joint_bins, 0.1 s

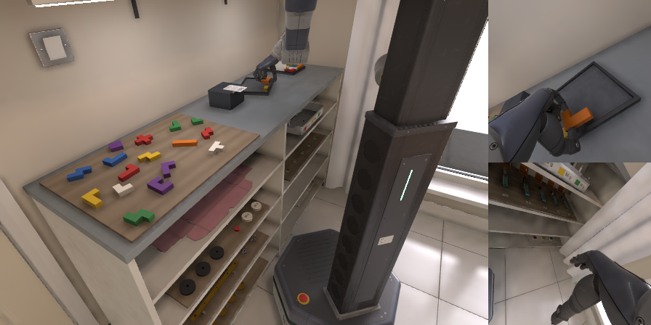R joints -24 18 144 52 25 -59 -136, 220 -331 625, -1 0 -100, 100 1 -1, 96, tips 15 -12 123, 21 106 124, 4 106 125, -13 107 122, -28 104 102. L joints -19 49 1 35 -38 -80 88, 635 136 906, 1 -1 -100, -44 -90 1, 21, tips 16 -22 106, 17 -71 108, 6 -45 63, -10 -43 56, -22 -42 51. Torso joints 716. Base. Camera -620 503 1327, 81 -16 -56, -22 -98 -4

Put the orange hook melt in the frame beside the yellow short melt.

128 128 128 128 128 128 128 255 128 128 128 128 128 128 128 128 128 128 128 128 128 128 128 128 128 128 126 128 129 129 17 128 128 128 128 128 128 128 128 128 128 128 128 128 128 128 128 128 128 128
